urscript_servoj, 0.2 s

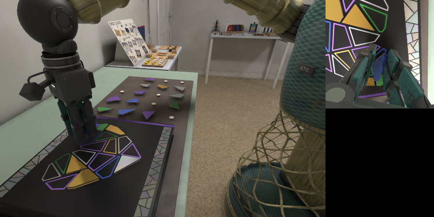R joints 113 1 52 65 -51 -70 7, 882 119 865, -1 0 -100, 65 -76 -1, 23. Torso joints 510. Camera 743 477 1110, -13 -86 -50, -99 15 0
servoj([1.9711, 0.0240, 0.9040, 1.1345, -0.8833, -1.2202, 0.1303])
rq_move(202)
set_torso([0.510])

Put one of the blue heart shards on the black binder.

servoj([1.9681, 0.0240, 0.9022, 1.1388, -0.8891, -1.2127, 0.1331])
rq_move(211)
